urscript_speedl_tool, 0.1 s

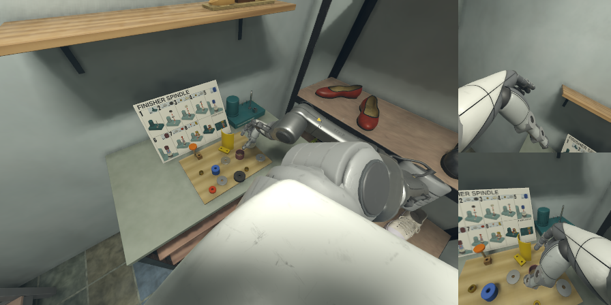R 63 498 482, -55 84 1, 1 -1 100, 40, tips 12 12 134, 16 89 135, 7 47 80, -11 43 71. L -425 111 111, 8 43 90, 95 22 -20, 104, tips 9 10 133, 25 -112 135, 6 -113 135, -11 -113 131. Base. Head -53 50. Camera 673, 0 77 64, 100 0 0

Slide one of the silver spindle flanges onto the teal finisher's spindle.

speedl(in_tool([-0.210, 0.010, -0.008, -0.31, 0.22, 0.42]), a=5) # right
rq_move(157) # right
set_thumb([0.000, 0.000, 0.000]) # right
set_index([0.000, 0.000, 0.000]) # right
set_middle([0.000, 0.000, 0.000]) # right
set_ring([0.000, 0.000, 0.000]) # right
speedl(in_tool([0.001, 0.004, -0.005, 0.00, 0.00, 0.00]), a=5) # left
rq_move(0) # left
set_thumb([0.000, 0.000, 0.000]) # left
set_index([0.000, 0.000, 0.000]) # left
set_middle([0.000, 0.000, 0.000]) # left
set_ring([0.000, 0.000, 0.000]) # left
set_base([0.000, 0.000, 0.00])
set_head([0.00, 0.00])
